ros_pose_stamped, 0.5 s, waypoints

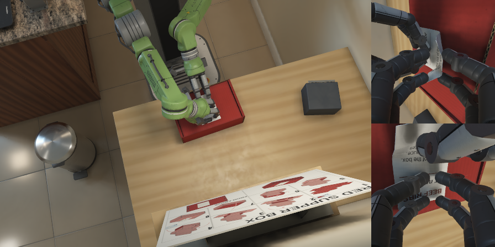R 582 1 103, -4 47 -88, -9 88 47, 6, tips 18 -11 147, 18 11 147, -18 10 147, -18 -13 148. L 511 -3 120, 76 1 -64, -64 0 -76, 14, tips 19 18 146, 18 -12 146, -18 -13 146, -18 14 146. Base. Camera 948 -125 1253, -30 2 -95, 31 95 -8
right_pose: {position: {x: 0.5821, y: 0.0014, z: 0.1029}, orientation: {x: 0.050, y: -0.968, z: -0.244, w: 0.006}}
right_gripper: {position: 0.0058}
right_thumb: {thumb_x: 0.0180, thumb_y: -0.0113, thumb_z: 0.1474}
right_index: {index_x: 0.0184, index_y: 0.0105, index_z: 0.1470}
right_middle: {middle_x: -0.0184, middle_y: 0.0105, middle_z: 0.1469}
right_ring: {ring_x: -0.0184, ring_y: -0.0129, ring_z: 0.1476}
left_pose: {position: {x: 0.5115, y: -0.0030, z: 0.1202}, orientation: {x: -0.643, y: 0.640, z: -0.294, w: 0.302}}
left_gripper: {position: 0.0142}
left_thumb: {thumb_x: 0.0185, thumb_y: 0.0178, thumb_z: 0.1464}
left_index: {index_x: 0.0184, index_y: -0.0123, index_z: 0.1456}
left_middle: {middle_x: -0.0184, middle_y: -0.0135, middle_z: 0.1458}
left_ring: {ring_x: -0.0184, ring_y: 0.0144, ring_z: 0.1465}
base: {forward: 0.0000, left: 0.0000, turn_left: 0.000}

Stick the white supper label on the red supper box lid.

right_pose: {position: {x: 0.5774, y: 0.0008, z: 0.0845}, orientation: {x: 0.052, y: -0.969, z: -0.242, w: 0.017}}
right_gripper: {position: 0.0114}
right_thumb: {thumb_x: 0.0190, thumb_y: -0.0173, thumb_z: 0.1494}
right_index: {index_x: 0.0184, index_y: 0.0103, index_z: 0.1470}
right_middle: {middle_x: -0.0184, middle_y: 0.0101, middle_z: 0.1468}
right_ring: {ring_x: -0.0184, ring_y: -0.0200, ring_z: 0.1508}
left_pose: {position: {x: 0.5128, y: -0.0047, z: 0.1210}, orientation: {x: -0.642, y: 0.639, z: -0.298, w: 0.301}}
left_gripper: {position: 0.0143}
left_thumb: {thumb_x: 0.0187, thumb_y: 0.0168, thumb_z: 0.1456}
left_index: {index_x: 0.0184, index_y: -0.0129, index_z: 0.1456}
left_middle: {middle_x: -0.0184, middle_y: -0.0137, middle_z: 0.1457}
left_ring: {ring_x: -0.0184, ring_y: 0.0144, ring_z: 0.1457}
base: {forward: -0.0005, left: 0.0007, turn_left: 0.000}
